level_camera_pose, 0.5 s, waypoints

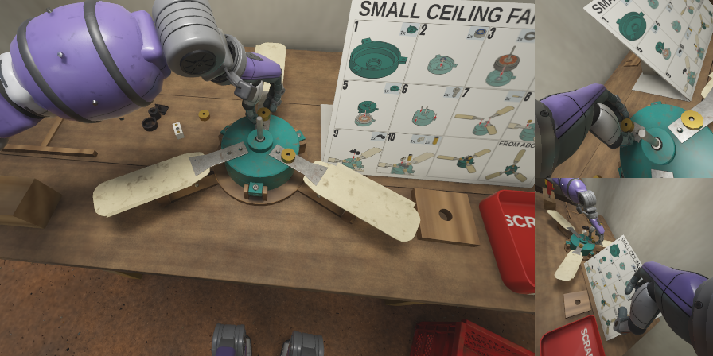R 440 145 163, 1 100 0, -60 0 80, 16, tips 17 25 106, 17 69 108, 6 44 74, -10 40 66. L -9 374 353, 0 100 0, -64 0 -77, 30, tips 15 -25 124, 23 -69 126, 7 -69 125, -10 -40 66. Base. Head 6 61. Camera 468, 0 88 48, 100 0 0
R610536291501600500440500580016t500500500i500500500m500500500r500500500 L498594338500600500436500423030t500500500i500500500m500500500r500500500 B500500500 E500500

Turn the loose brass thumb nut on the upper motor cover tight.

L498593338500600500442500419021t500495500i500506500m500504500
